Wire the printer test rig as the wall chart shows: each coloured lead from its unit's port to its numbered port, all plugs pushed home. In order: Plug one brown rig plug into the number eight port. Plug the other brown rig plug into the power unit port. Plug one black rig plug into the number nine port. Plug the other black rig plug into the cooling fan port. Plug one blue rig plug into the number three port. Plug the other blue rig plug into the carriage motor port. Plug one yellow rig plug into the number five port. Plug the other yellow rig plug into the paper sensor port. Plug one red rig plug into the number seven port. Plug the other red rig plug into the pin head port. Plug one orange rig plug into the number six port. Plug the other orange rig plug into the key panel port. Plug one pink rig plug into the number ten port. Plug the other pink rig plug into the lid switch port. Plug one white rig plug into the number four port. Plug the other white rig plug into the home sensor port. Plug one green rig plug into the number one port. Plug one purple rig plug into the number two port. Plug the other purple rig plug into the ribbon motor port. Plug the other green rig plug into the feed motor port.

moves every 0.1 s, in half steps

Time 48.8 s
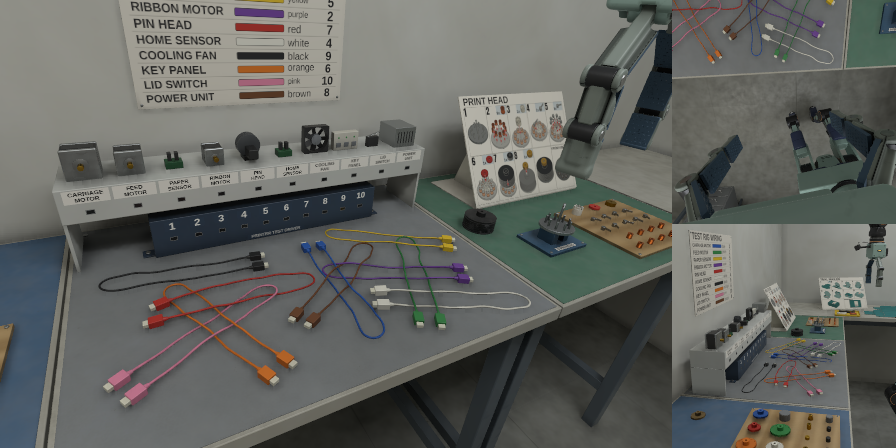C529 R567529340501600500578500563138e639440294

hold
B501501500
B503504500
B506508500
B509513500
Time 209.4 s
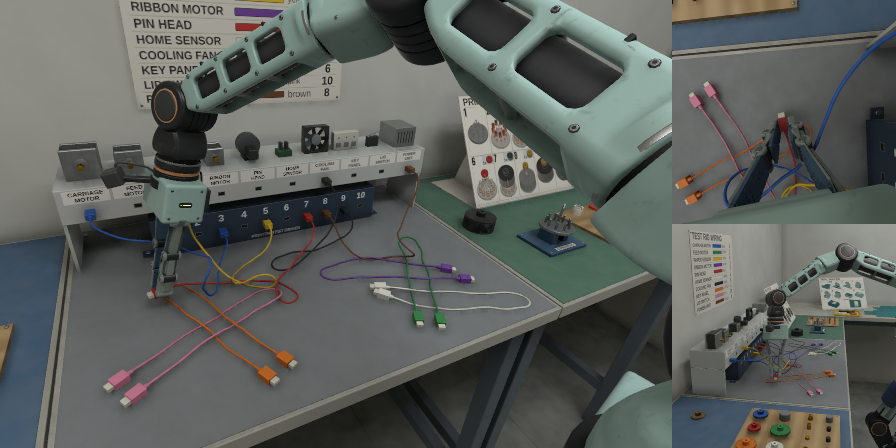C529 R437601381480597485440500580015e522498357

R519416515499530501500
R529416525499544501500
R537426533497552500500
R543438542497556500500
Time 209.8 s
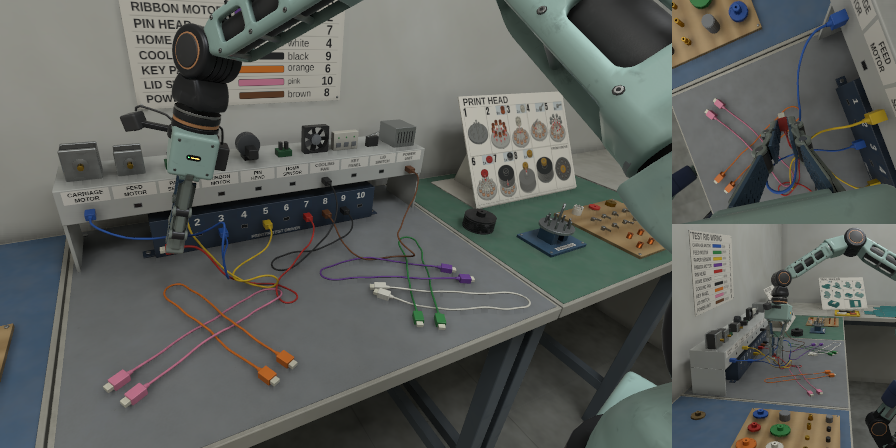C529 R444584387475596492470500595015e530483352

R546448547499558501500
R551456551500558500500
R552466556500558500500
R551474557500558500500
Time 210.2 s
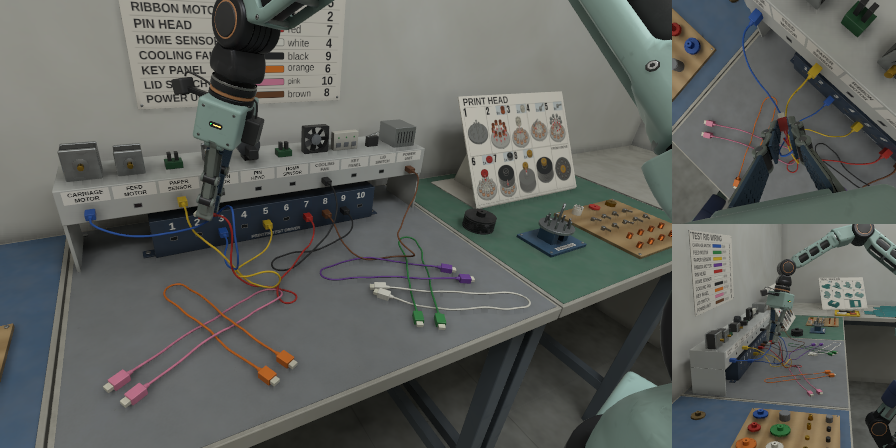C529 R455575399473596504515501599015e536472347

R551482557500558500500
R549488558500560500500
R547496561503560500500
R542502563503560500500
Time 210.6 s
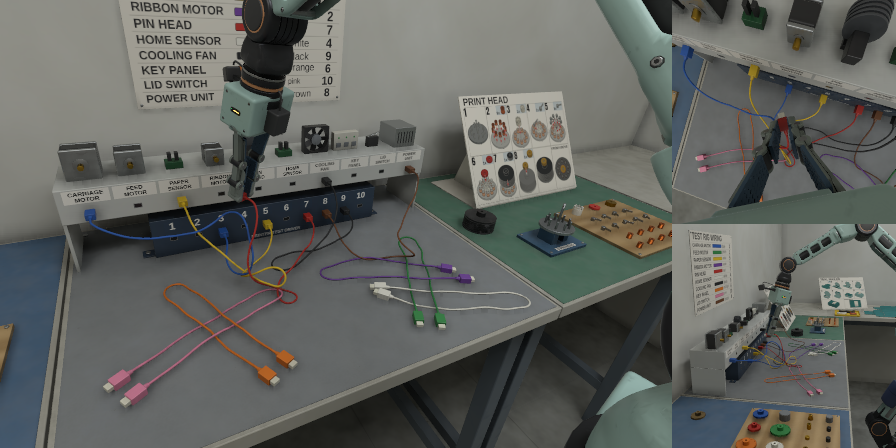C529 R466573412477596516557500582015e537468343

R537510560503560500500
R529516556500556500500
R521520548500548500500
R511520541503540500500
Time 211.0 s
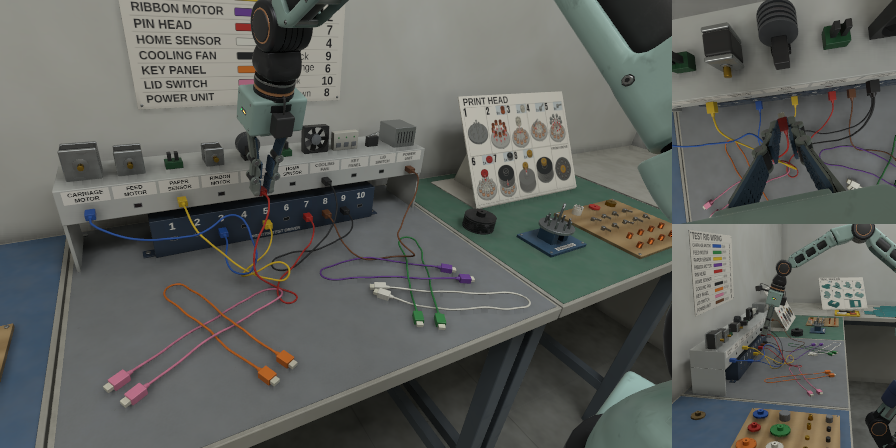C529 R472577423485596523585500553015e531471344

R502520532503528500500
R495516526501512499500
R496512518
hold
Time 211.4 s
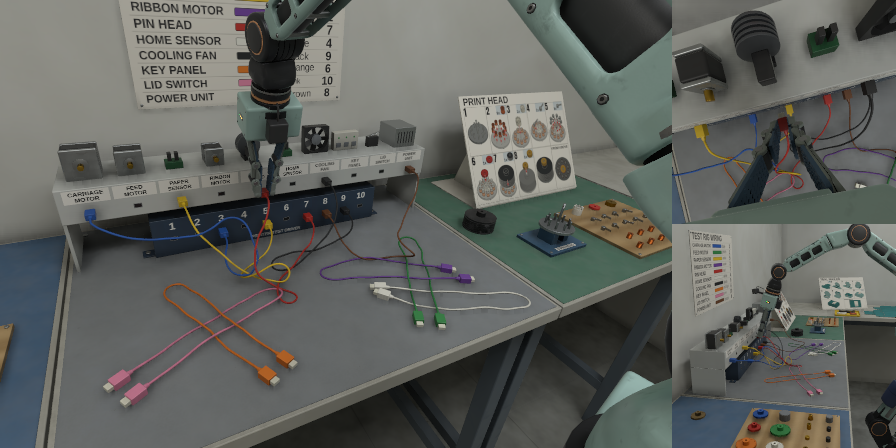C529 R471580428488596525589499545015e527476346

R499500501501500501500
R500498500
hold
hold
R496502507
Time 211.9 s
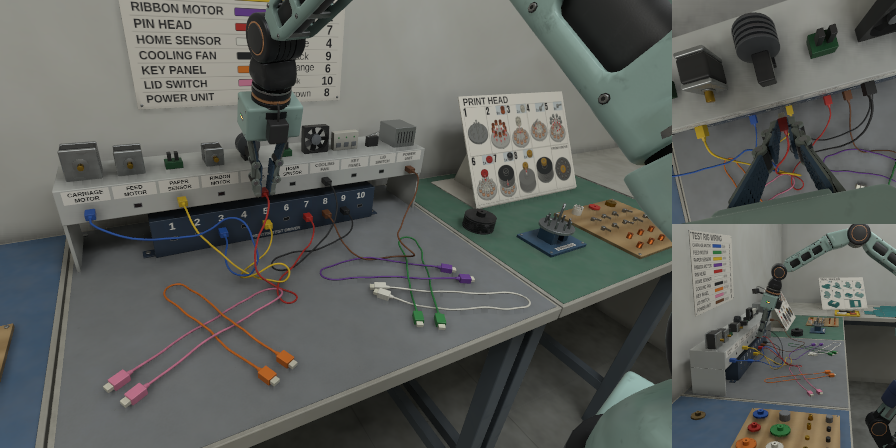C529 R471580428487596526589500545015e527475346

R493502513
R493506513
R495506511
R495506509
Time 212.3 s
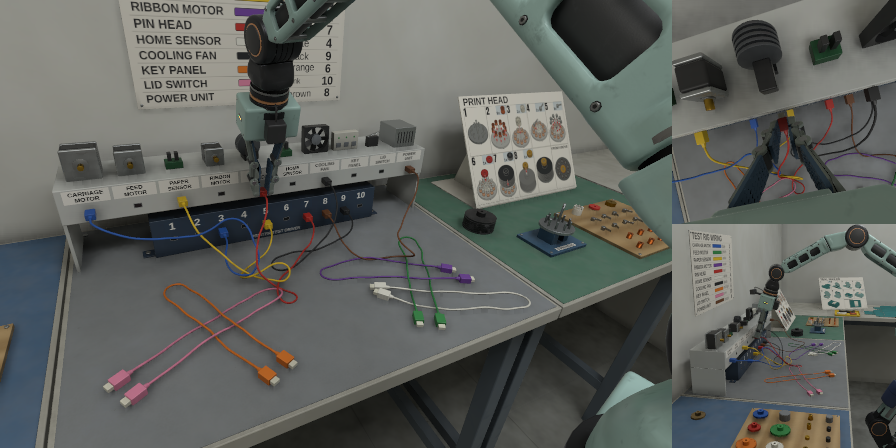C529 R470581431487596526589500545015e526479348

R495504509
R495502511
R493502516
R489504520
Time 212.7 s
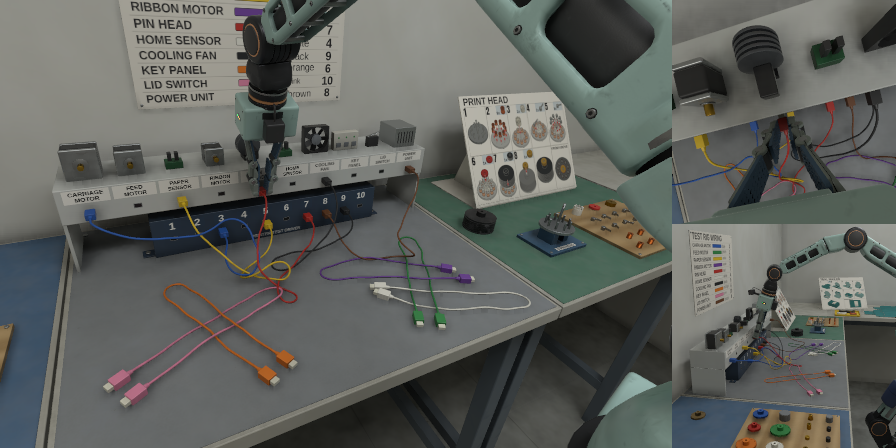C529 R469581432488596525589500545015e525481349

R488504521501502501500
R489504520
hold
hold
hold
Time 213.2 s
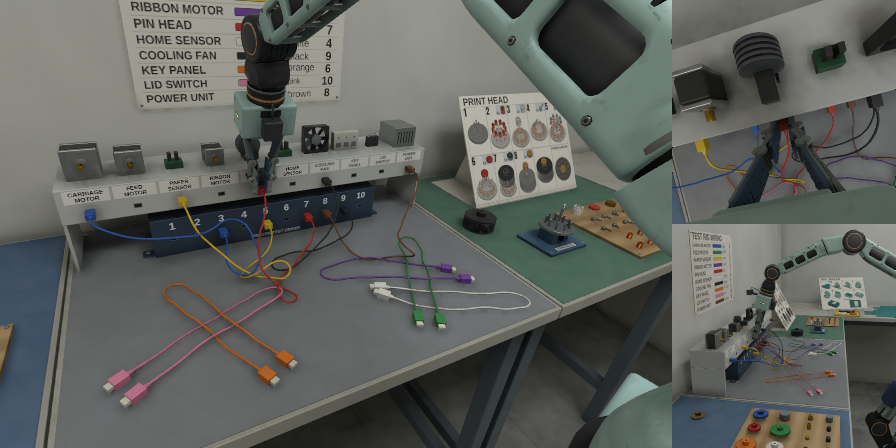C529 R469581434488596524589500545015e524483350

R496502507
R500502500
R503500497
R503498494
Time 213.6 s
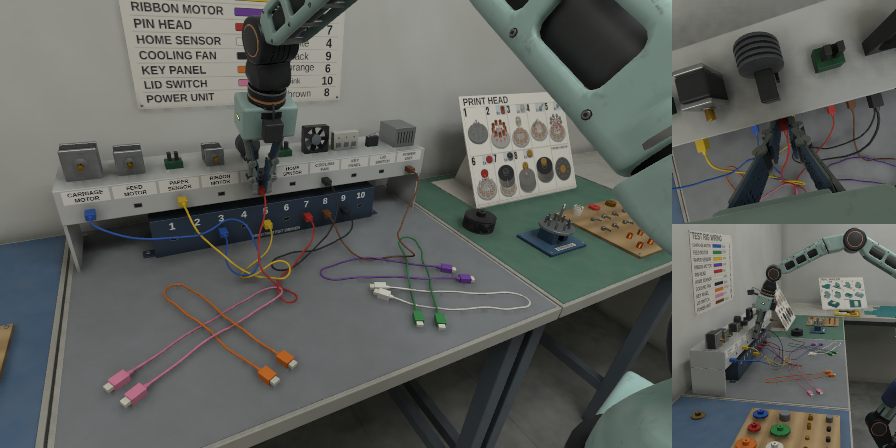C529 R469581433487596526590500544015e525481349

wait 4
R503498494
hold
hold
R503498494497500500511
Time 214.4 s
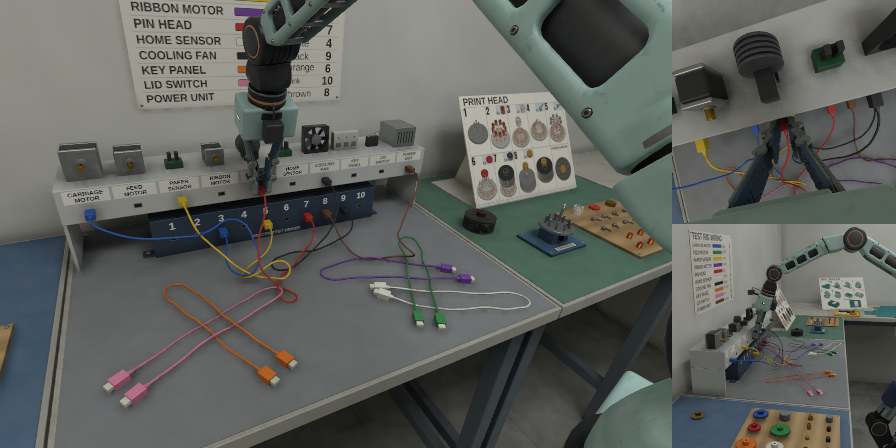C529 R469581433487596526590500544015e525480349

hold
hold
hold
R503494494
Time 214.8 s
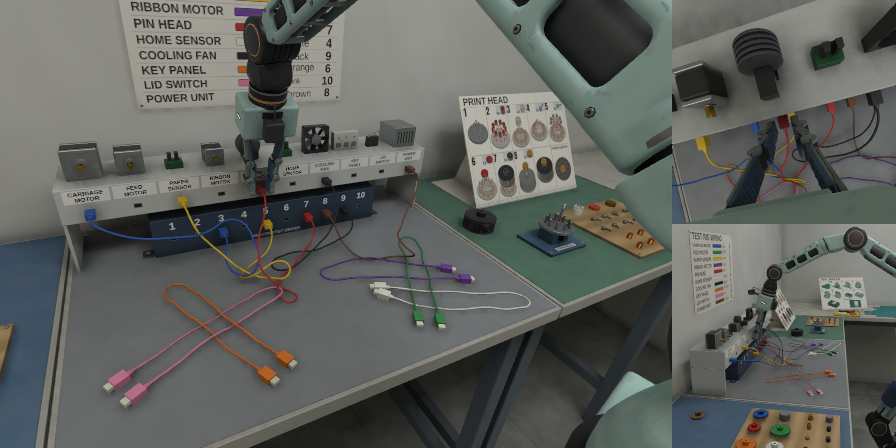C529 R469581433487596525590500544026e525480349

R510482481
R515472467503512500500
R517472456503532500500
R517478447503550500500e482454444
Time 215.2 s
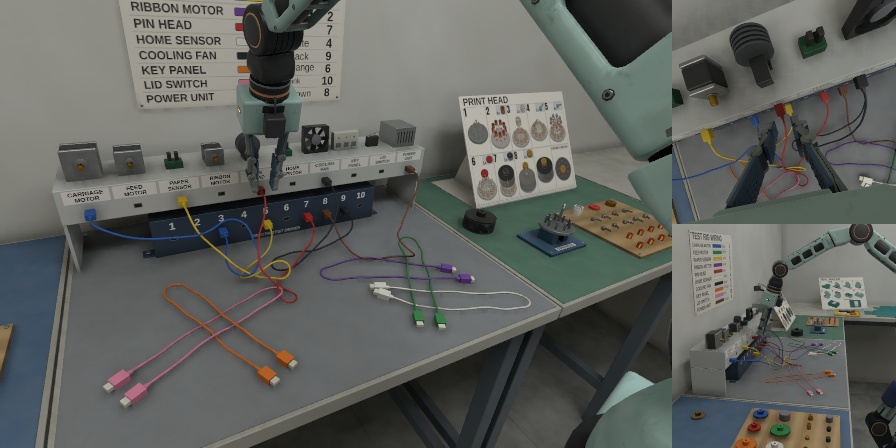C529 R472576426490596528594500534026e525472342

R517484444503560500500e473460441
R519486440503562500500
R516488437501564499500
R514492439503566497500
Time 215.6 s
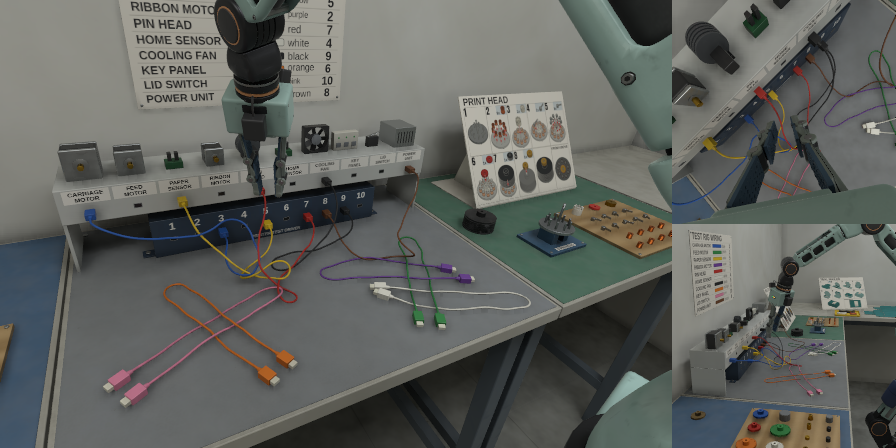C529 R476573413504595532599500489026e519464329

R513496440503566497500
R513498440503566497500
R514498439503566497500
R513502440503564497500
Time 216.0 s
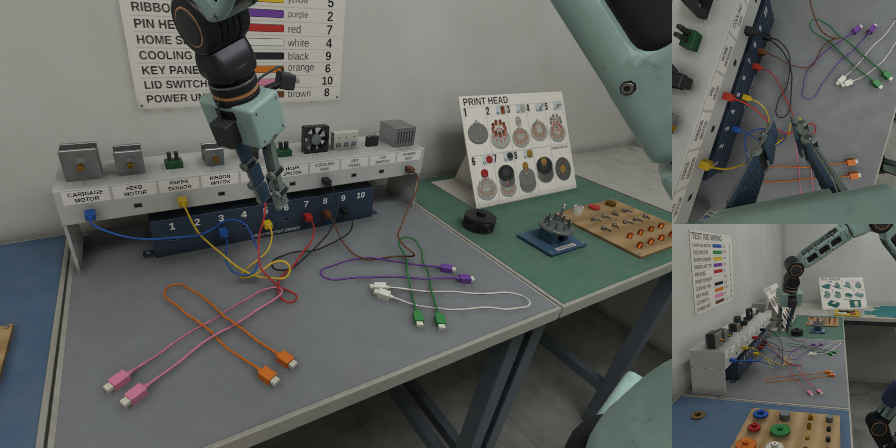C529 R479572400521594528582499443026e511463319

R512504442501564499500
R512506442501564499500
R510508440501564496500
R510510438501566496500
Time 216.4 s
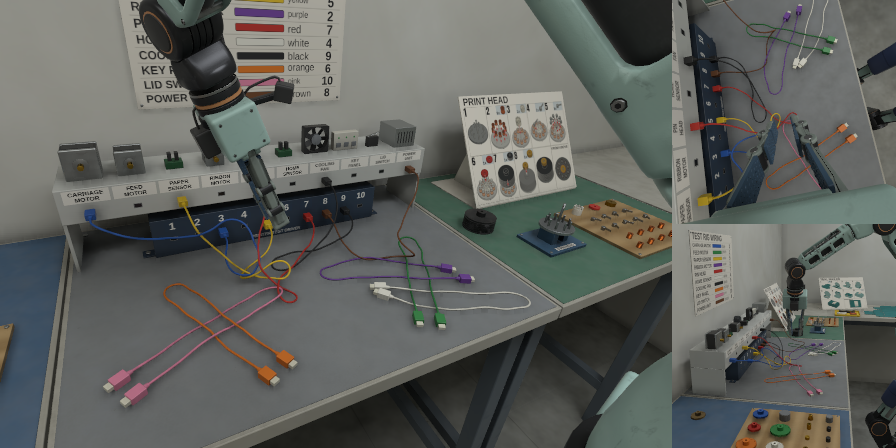C529 R481573387534593517545500411026e505465314

R510512440500564497500
R512516442500564497500
R509520442500564497500
R509526442498564496500
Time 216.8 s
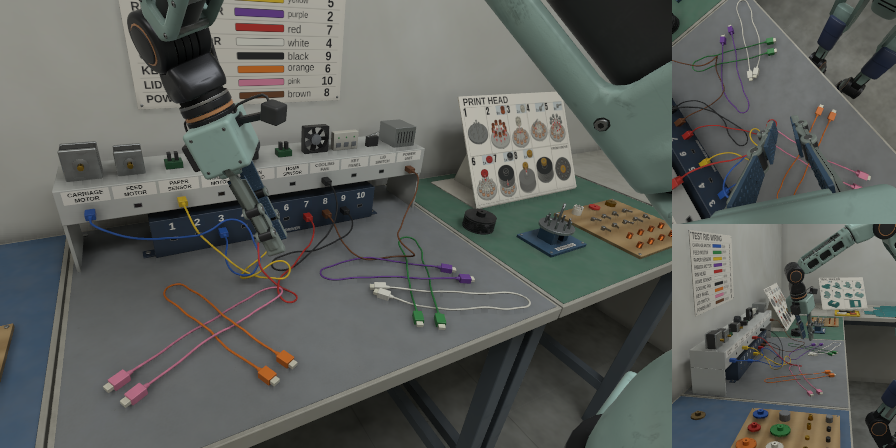C529 R483576374540592499497500400026e501468313

R510530440497562497500
R509538442499560499500
R509546445500560497500
R506556453499548499500e493516513
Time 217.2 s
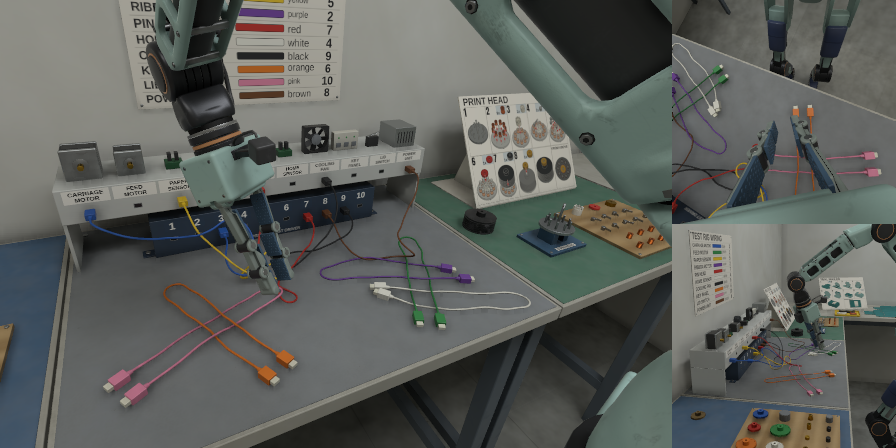C529 R485585361537591481452501412026e498471313

R502560466499526499500
R502556477499512499500
R500544489
R501528496
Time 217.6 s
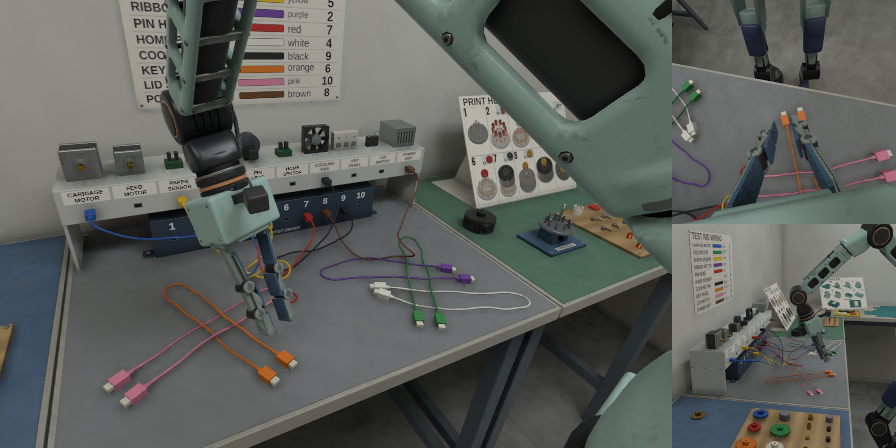C529 R486596355535590475441500419026e495476315

R501512499
hold
hold
hold
hold
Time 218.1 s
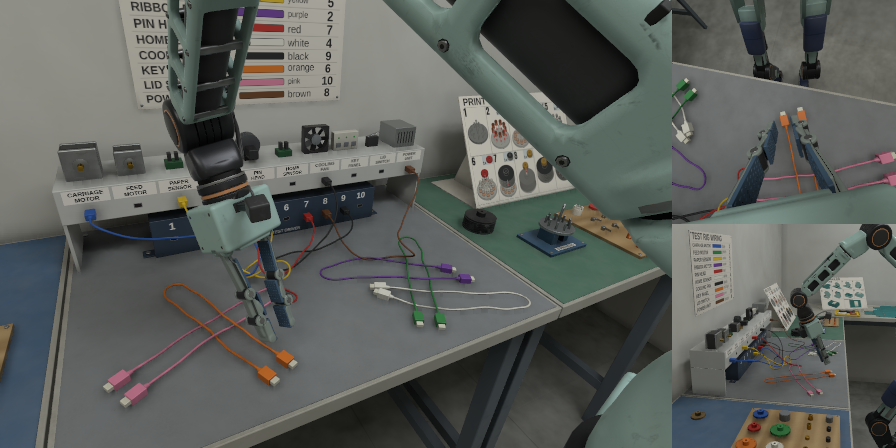C529 R486598355535590475441500419026e495476316

R503512497500500503500
R508528494502502504500
R510540496
R507544496
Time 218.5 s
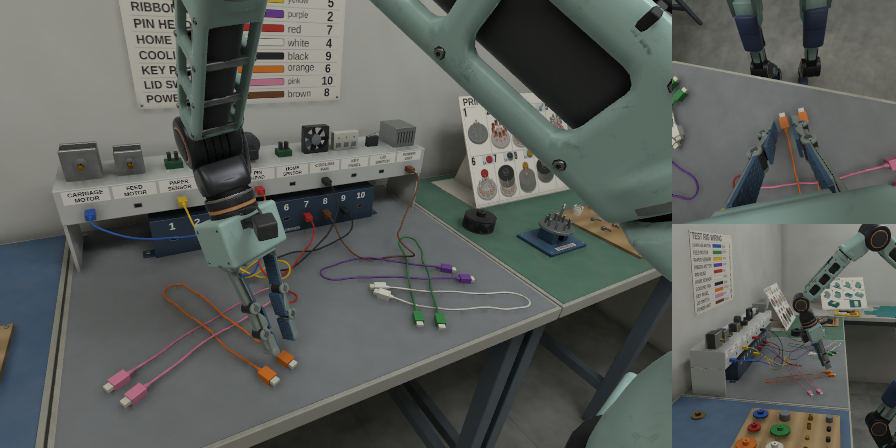C529 R487605354533591475441500419026e494478316

R503538497
R501526501
R501512501
R500504500
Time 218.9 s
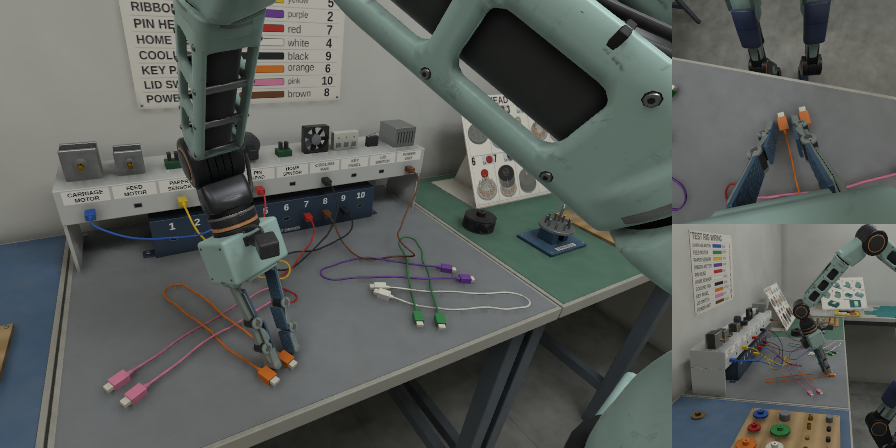C529 R488609354533591475441500419026e493481318

hold
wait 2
R500500500500500500474
hold
hold
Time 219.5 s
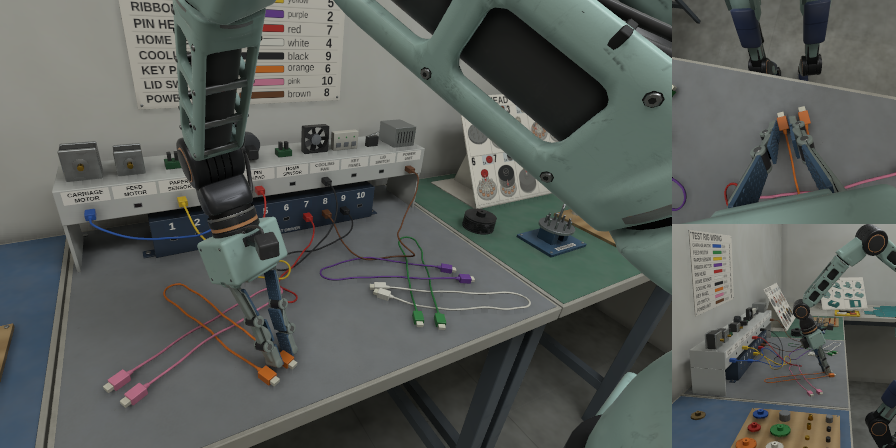C529 R488610354533591475441500419016e493481318

hold
hold
hold
R500488500
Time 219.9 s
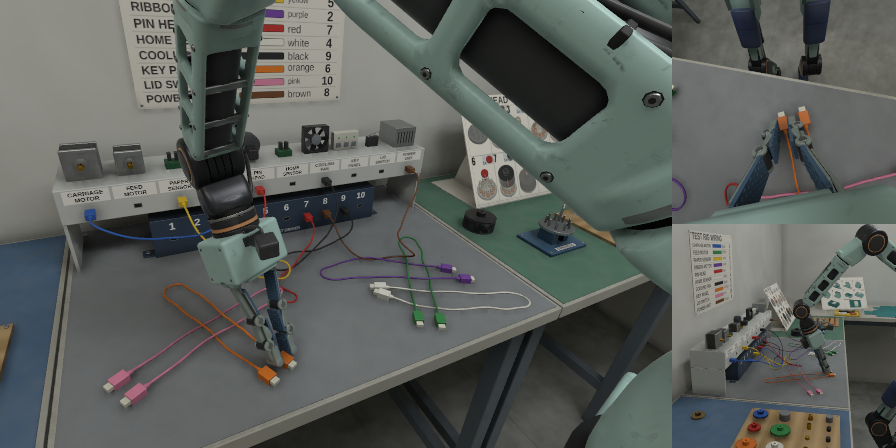C529 R488609354533591475441500419015e493481318

R500468500500498500500
R500448506500486500500
R499432510500466500500
R499428518500448500500
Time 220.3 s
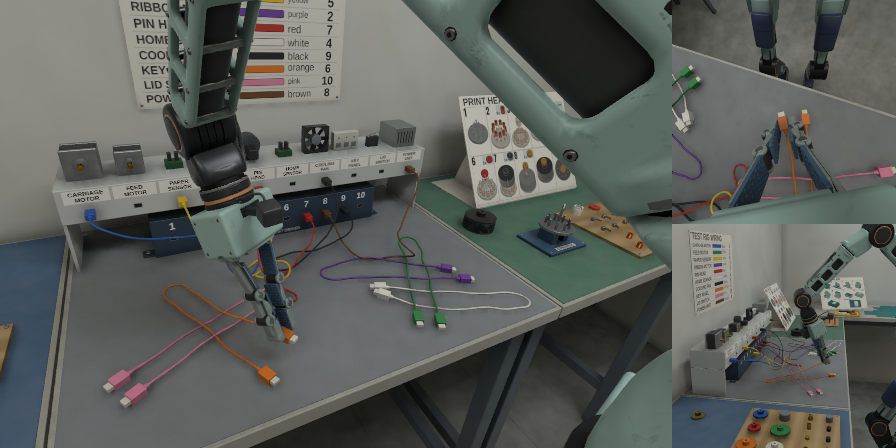C529 R487597356536592482456499410015e496475314

R498430528500440497500
R498436540500436497500
R498444548500436497500
R498450554501436499500
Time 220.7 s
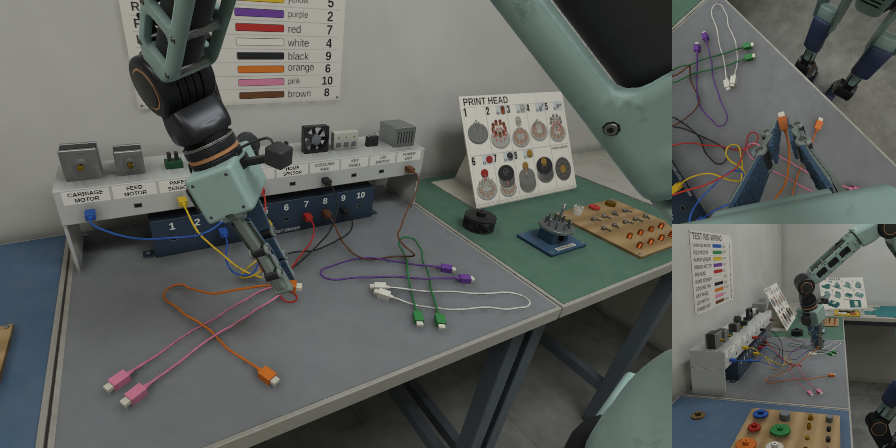C529 R487584365541591501503499400015e500467309

R498456559501436499500
R500460564501434499500
R500466569500434500500
R501470571500436500500
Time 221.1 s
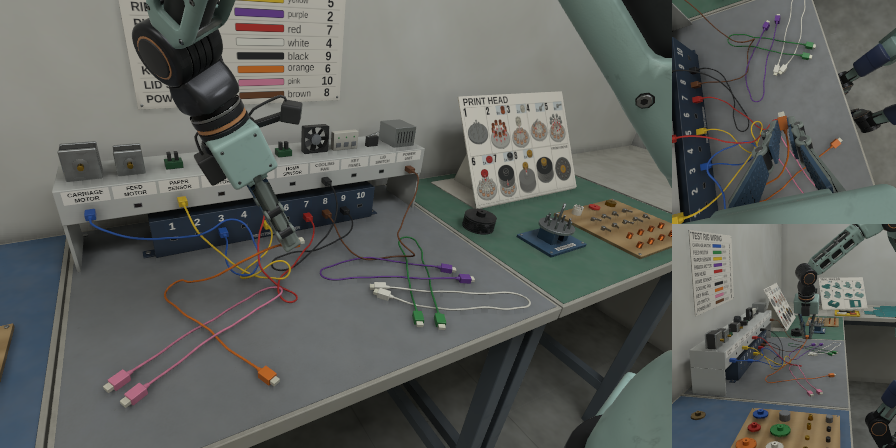C529 R487575379536591520551499414015e506462308

R500472575500436500500
R500476578503434500500
R500480578503434500500
R500484578500436500500
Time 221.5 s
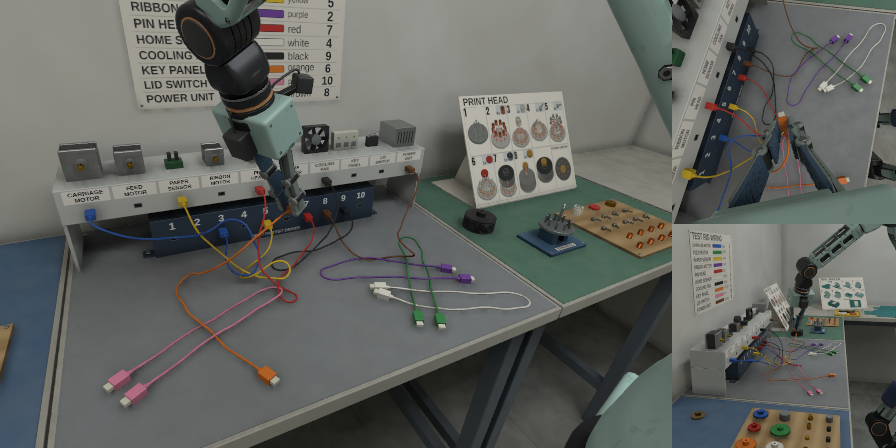C529 R487570396522591536586499448015e513458311

R500488581500436500500
R502492582501434501500e552492547
R500496581501434501500
R500502581501436501500
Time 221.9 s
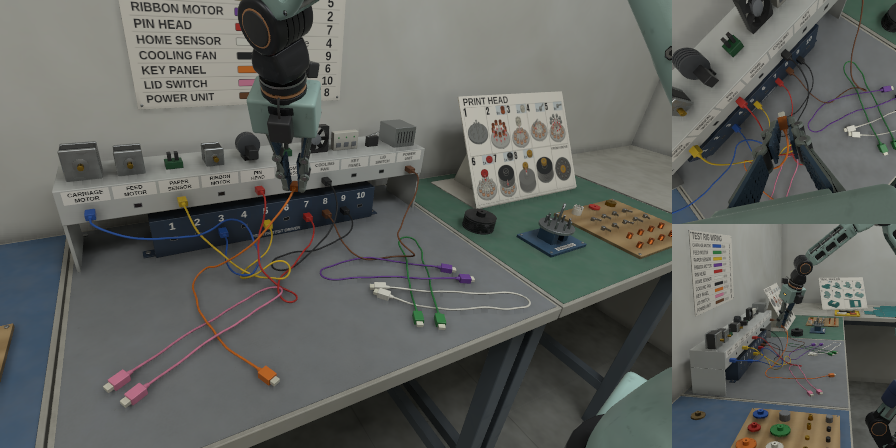C529 R487569414502591542600500495015e523457321

R497510578500436500500
R497520575500436500500
R496534571499438501500
R494558558500454503500
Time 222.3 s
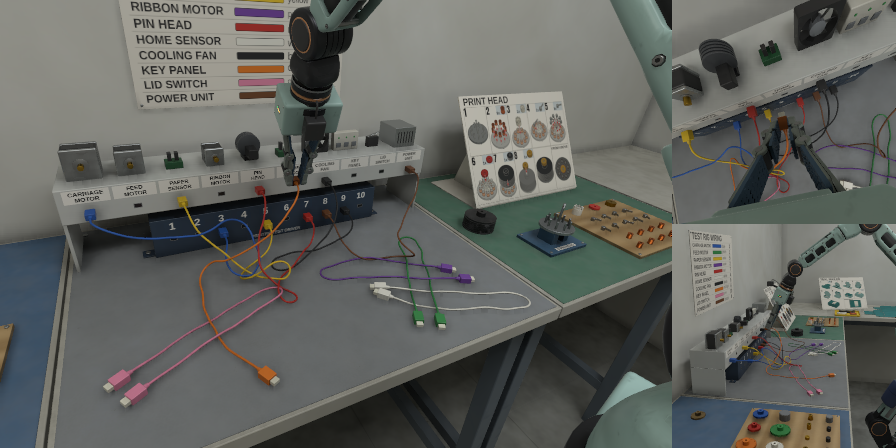C529 R487575430484591538592500540015e536463338

R492590540501478501500
R490604519
R493594507
R497574503
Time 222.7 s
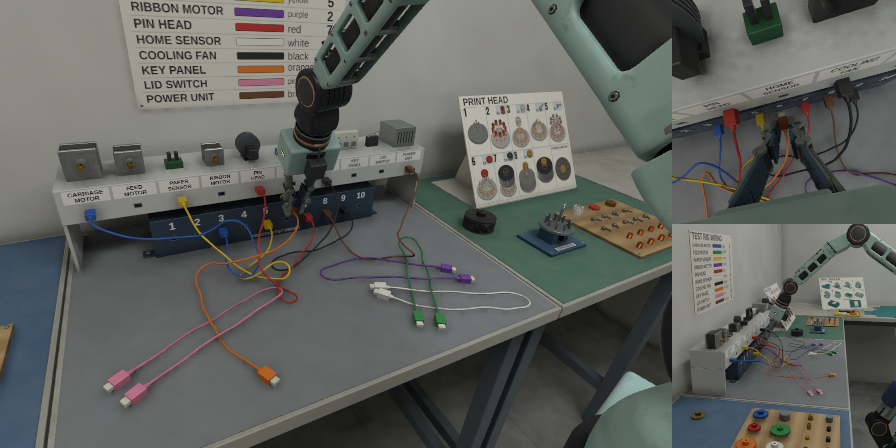C529 R485595435481591537589500545015e535475349

R499552501
R499532499
hold
hold
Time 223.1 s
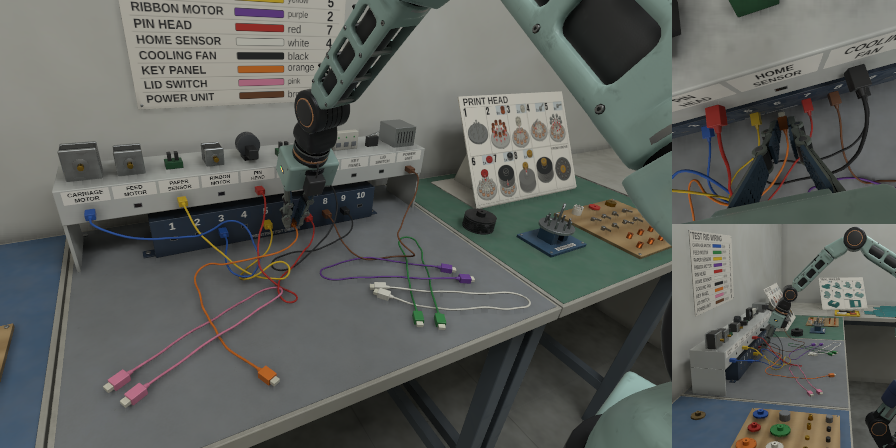C529 R485600435481591537589500545015e533480352

R501500499
hold
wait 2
R497504506
R495506511
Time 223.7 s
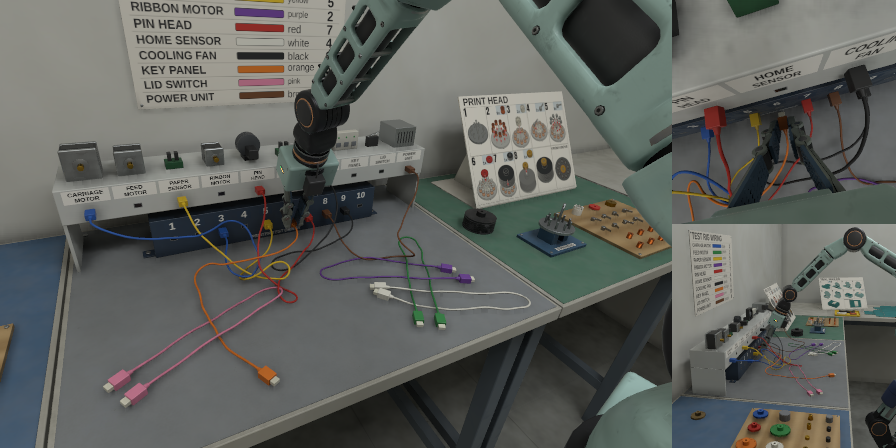C529 R485601435482591537589500545015e533480352

R493506513
R493504510
R495506509
R495504509
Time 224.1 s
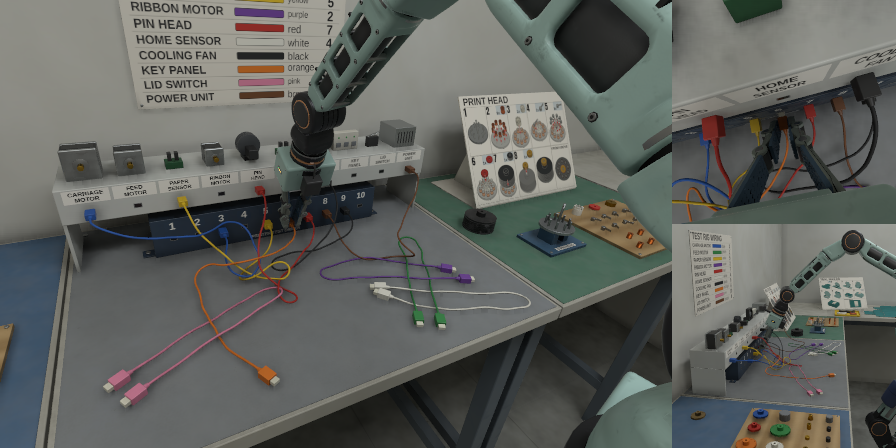C529 R484602438481591537589500545015e532483353

R495502511
R492504517
R489504523
R486504526
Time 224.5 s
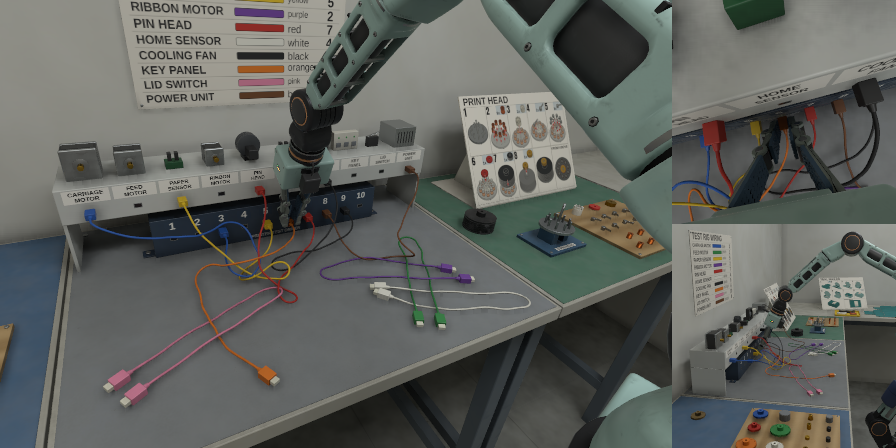C529 R483602438482592536589500545015e532485354

R488504524503500503500
hold
hold
hold
R496504510
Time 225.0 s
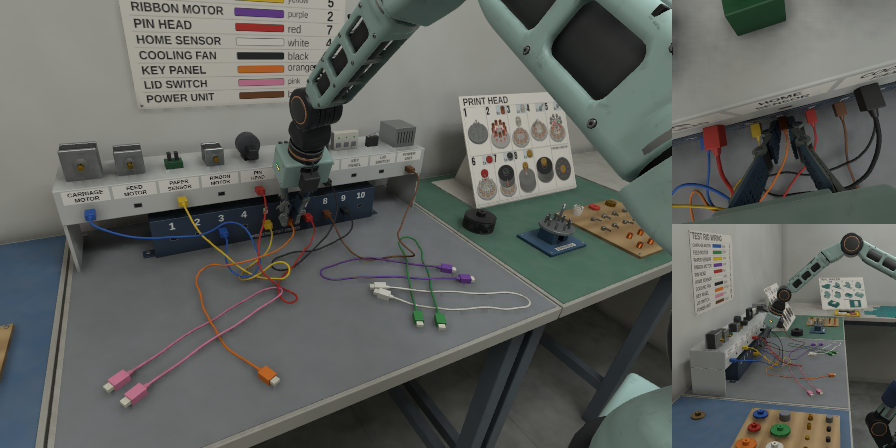C529 R483602439482592535589500545015e532486355

R499502501
R501502499
R503500494
hold
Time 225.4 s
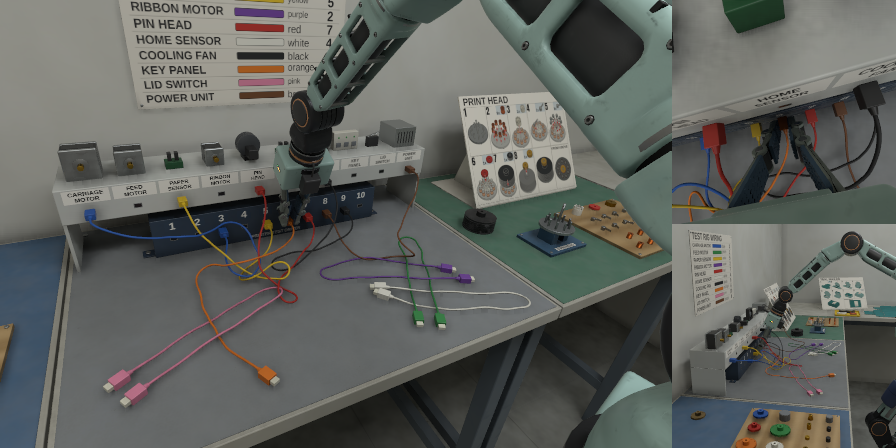C529 R483602439481591537589500545015e532484354

hold
hold
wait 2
R503500494499500499511
hold
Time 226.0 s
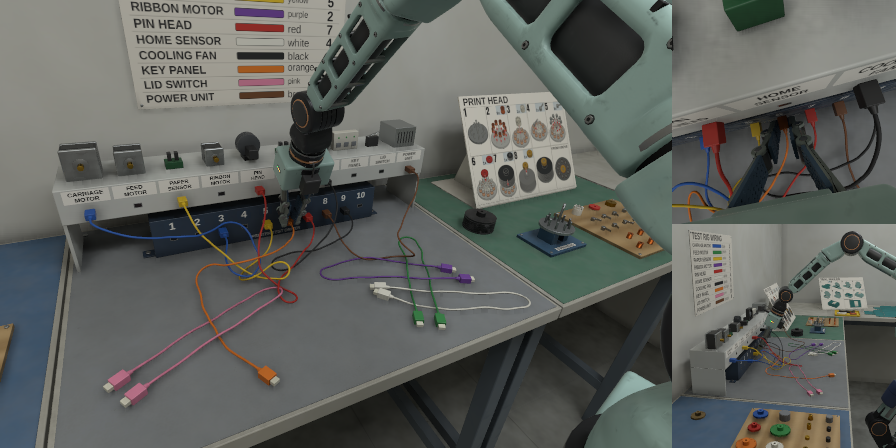C529 R483602439481591537589500545020e532484354

hold
hold
R501488499
R503470494
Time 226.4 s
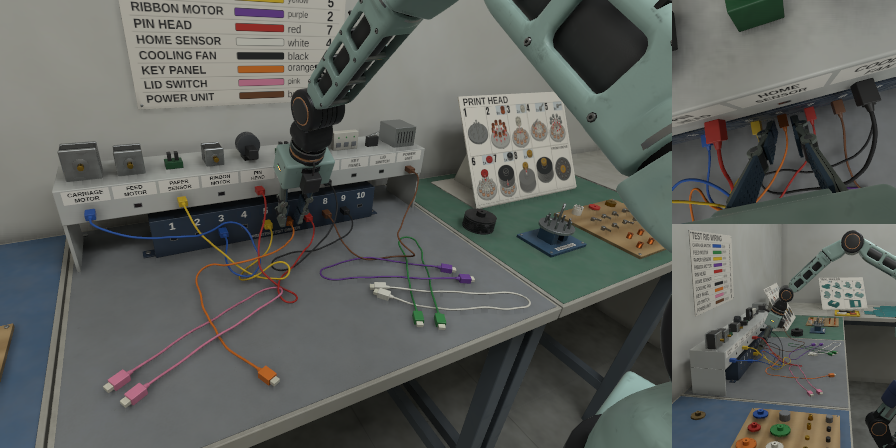C529 R483600438481591537589500545026e532483354

R507444487501500501500
R511420480
R516410466500506500500
R520418444499518499500
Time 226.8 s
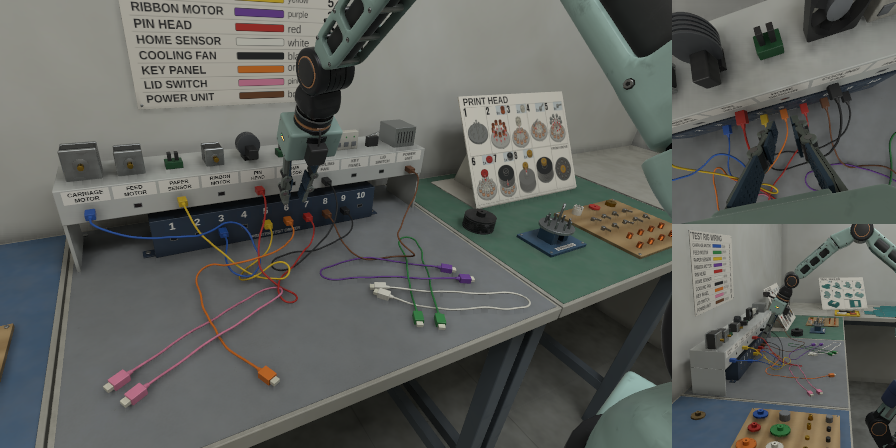C529 R486583432482591538591500542026e536471346

R517440430497534500500e481434424
R513462429496552499500e456452422
R508476431496562499500
R503482433497564497500
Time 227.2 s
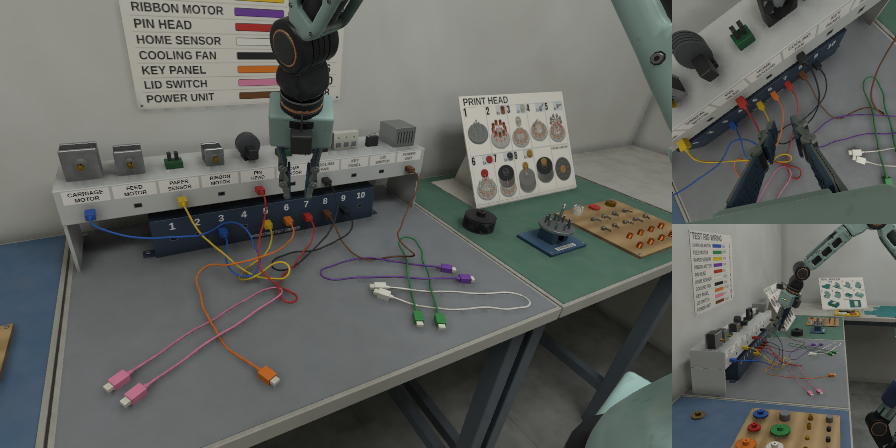C529 R489575417498591540600501504026e528459329

R503486433497566497500
R500490434497566500500
R497494434497566500500
R496496432496566499500
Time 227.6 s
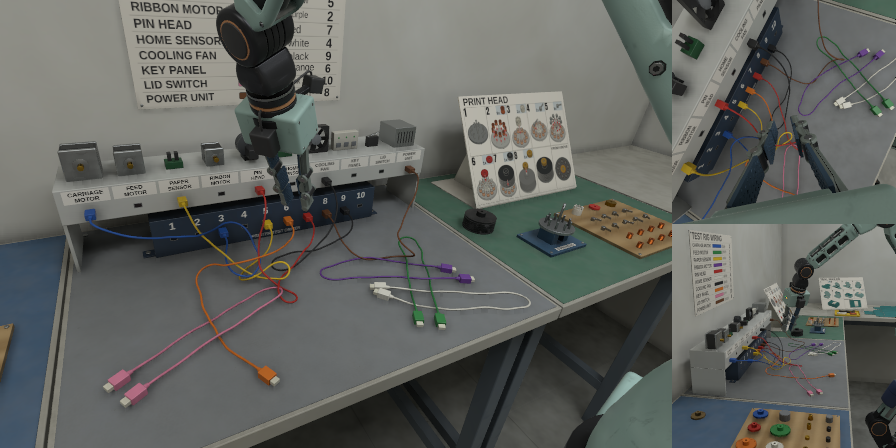C529 R489573402517592535590500456026e517458317

R494500434497564500500
R493502432497564500500
R494502434496564502500
R492504431497566503500
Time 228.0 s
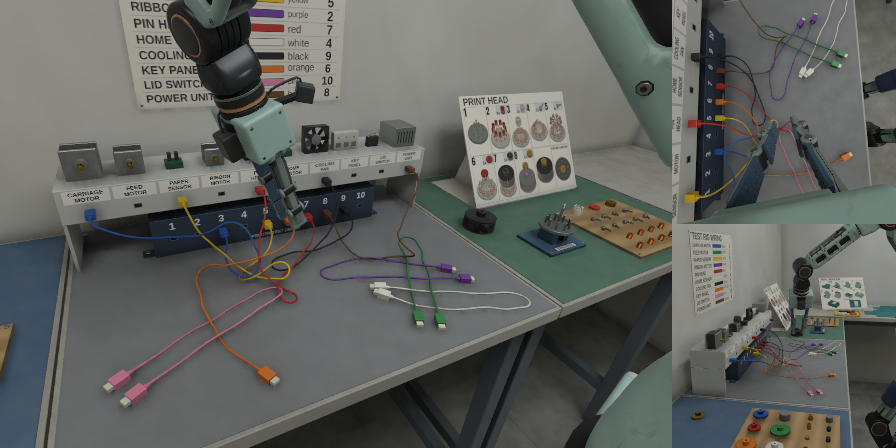C529 R487573387530593521558500418026e509460311

R492508431499566501500
R489508434499564501500
R489512434497564503500
R489514434499564504500
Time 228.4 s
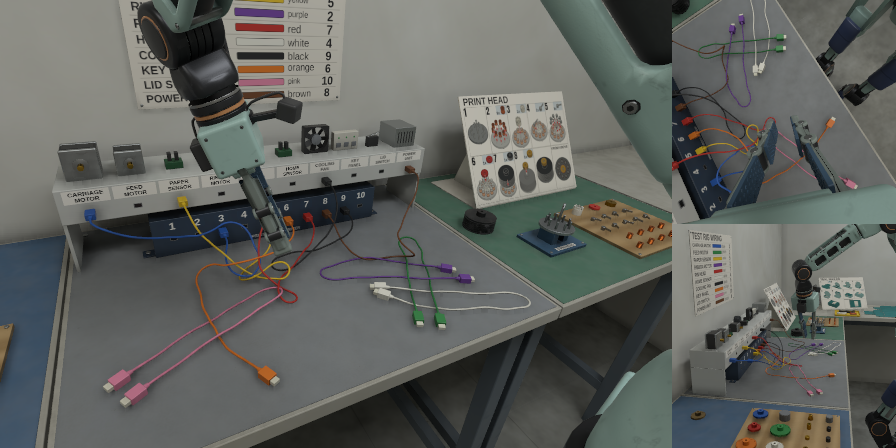C529 R485575372535594504512500401026e504463308

R489518431499564504500
R487522432500562503500
R487530435500564503500
R486536437500562503500
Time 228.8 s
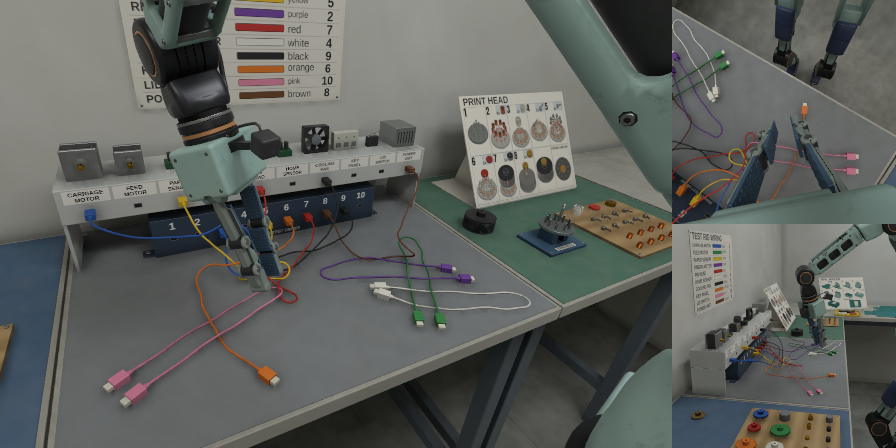C529 R482581357531594489464501407026e502464305

R488538447500554503500e494506500
R489540459500542503500
R494542472499528501500
R495538482499512501500
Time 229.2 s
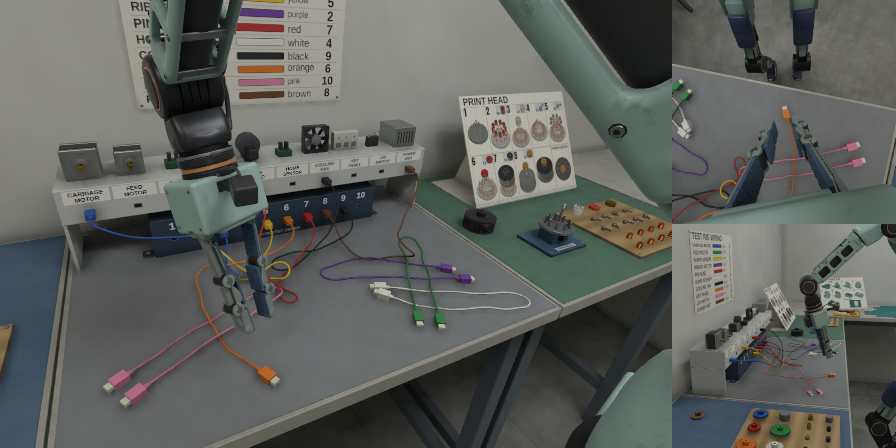C529 R480589349526595481440500420026e499466306

R498526493
hold
R499502501
hold
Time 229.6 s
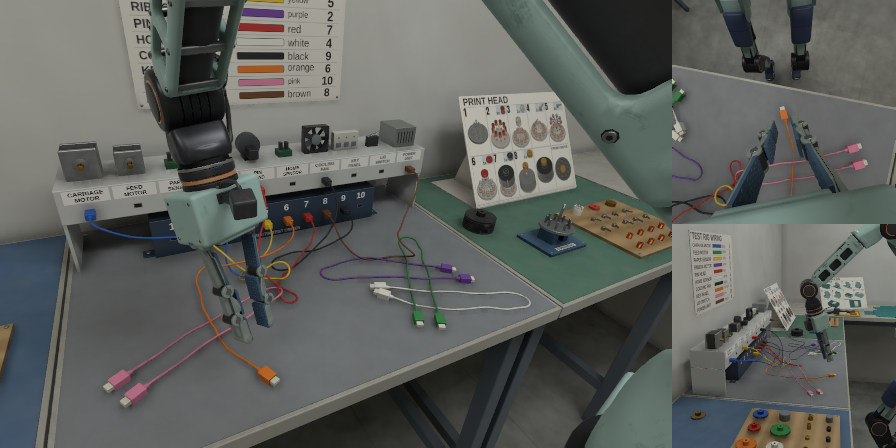C529 R479592349525595481440500420026e498468306

R500500500
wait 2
R506512497
R508528494
R511546491
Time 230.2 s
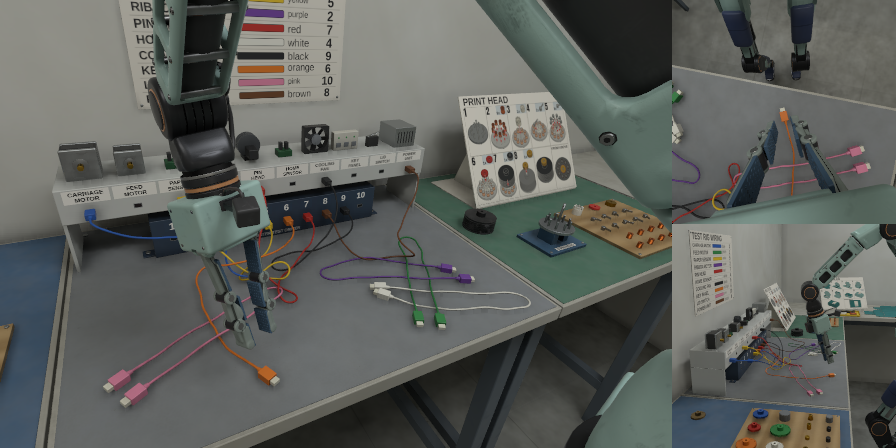C529 R480595348525595481440500420026e498469306

R513556493501502501500
R511556494
R507548496
R503538497
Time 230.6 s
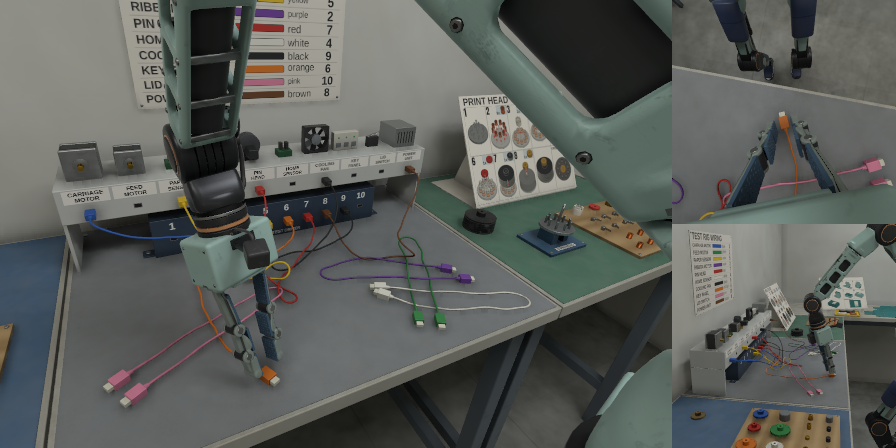C529 R483606346525595481439500420026e494474309

R500524500
R500512500
hold
hold
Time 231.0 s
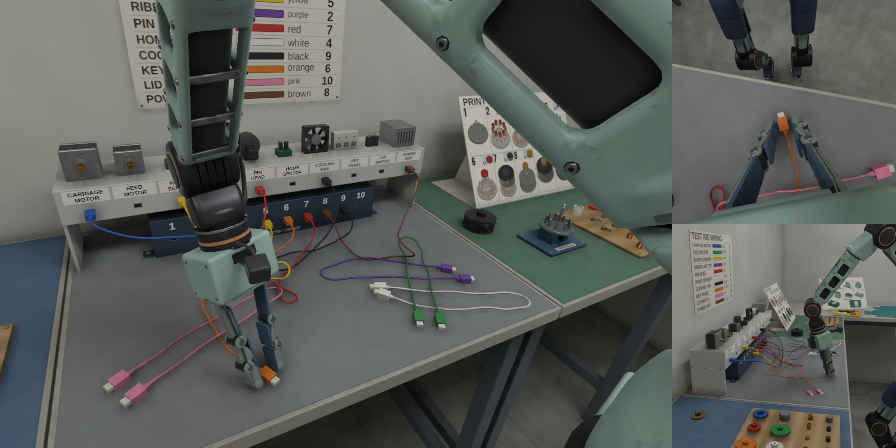C529 R483610346524595481439500420026e493476310

hold
hold
R500500500500500500474
hold
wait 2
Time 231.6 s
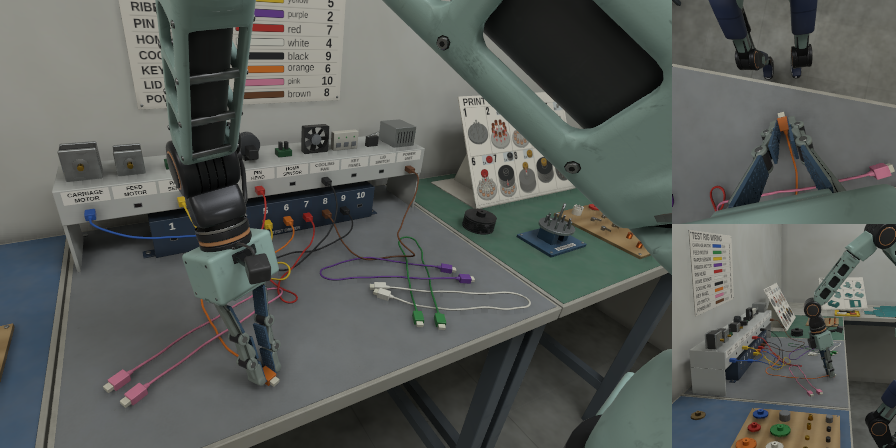C529 R483610346524595481439500420015e493476310

hold
hold
R503490503
R509474508
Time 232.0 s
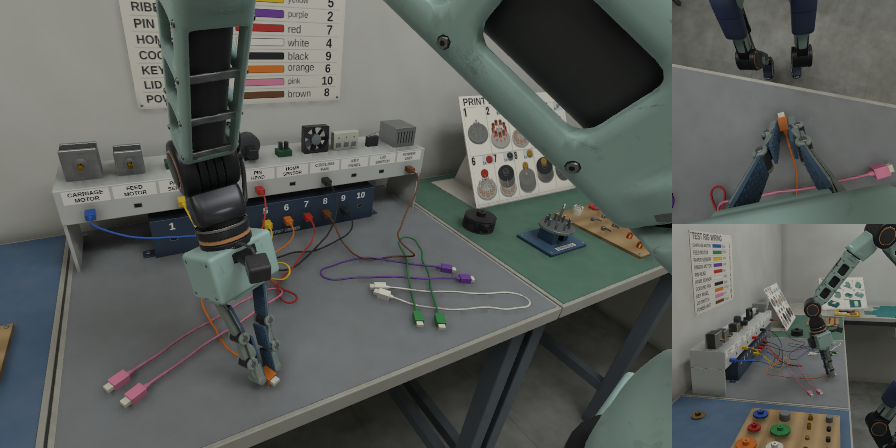C529 R483609347524595481439500420015e493475310

R523462519500492500500
R540458536500478500500
R553458551500464500500
R559460562500452497500
